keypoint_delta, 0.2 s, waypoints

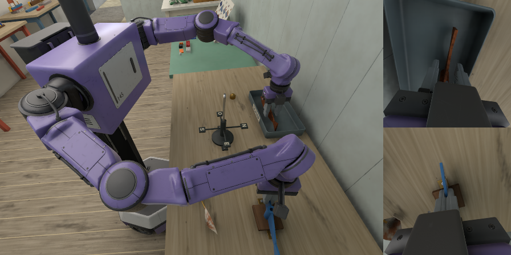R 176 551 231, 0 100 0, 100 0 -10, 4. L 291 559 600, 0 100 0, -100 0 -4, 34. Base. Camera 1402, -6 72 69, 100 8 0

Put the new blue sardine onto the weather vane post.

R500497500505499499496499500 L500497500 B500500500
